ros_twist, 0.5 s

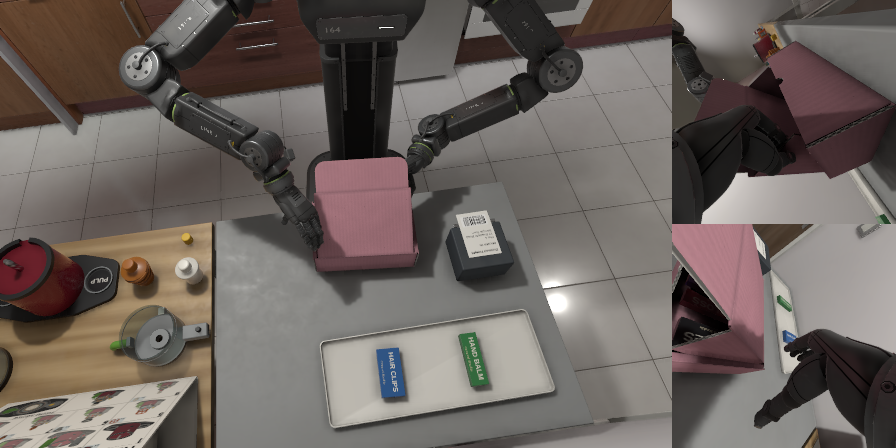R 510 -145 146, 31 -13 -94, 57 82 7, 81, tips 13 -11 103, 18 89 104, 4 90 106, -11 90 102, -24 88 85. L 427 88 109, 97 6 -22, -8 99 -10, 0, tips 12 -31 103, 17 -41 104, 6 -40 103, -11 -39 102, -22 -44 93. Base. Camera 936 -32 982, -47 -4 -88, 1 100 -5

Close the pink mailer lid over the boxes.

right_twist: {linear: {x: 0.054, y: 0.150, z: -0.026}, angular: {x: -0.47, y: 0.51, z: -0.01}}
right_gripper: {position: 0.081}
right_thumb: {thumb_x: 0.000, thumb_y: 0.000, thumb_z: 0.000}
right_index: {index_x: 0.000, index_y: 0.000, index_z: 0.000}
right_middle: {middle_x: 0.000, middle_y: 0.000, middle_z: 0.000}
right_ring: {ring_x: 0.000, ring_y: 0.000, ring_z: 0.000}
right_little: {little_x: 0.000, little_y: 0.000, little_z: 0.000}
left_twist: {linear: {x: 0.000, y: 0.001, z: 0.000}, angular: {x: 0.00, y: 0.00, z: 0.00}}
left_gripper: {position: 0.000}
left_thumb: {thumb_x: 0.000, thumb_y: 0.000, thumb_z: 0.000}
left_index: {index_x: 0.000, index_y: 0.000, index_z: 0.000}
left_middle: {middle_x: -0.002, middle_y: -0.006, middle_z: 0.004}
left_ring: {ring_x: 0.000, ring_y: 0.000, ring_z: 0.000}
left_little: {little_x: 0.000, little_y: 0.000, little_z: 0.000}
cmd_vel: {linear: {x: 0.000, y: 0.000}, angular: {z: 0.000}}
